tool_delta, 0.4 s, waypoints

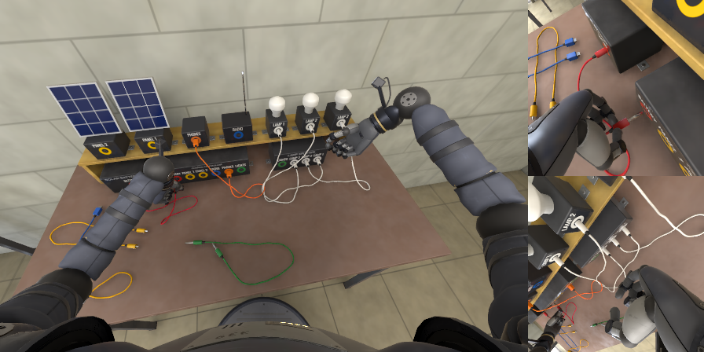R 183 424 441, -95 26 -18, 20 94 28, 7, tips 17 32 106, 18 63 108, 6 44 74, -10 40 66, -21 40 59. L -317 626 403, 31 90 30, 93 -35 10, 0, tips 19 -36 107, 18 -57 108, 6 -45 62, -10 -44 56, -22 -42 50. Base. Head 0 53. Camera 656, 0 80 61, 100 0 0

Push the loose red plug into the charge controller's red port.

R500500500499500500501t500500500i500499500m500500500r500500500l500500500 L512499503500500501499t501489494i502511494m500499499r500500500l501500500 B500500500
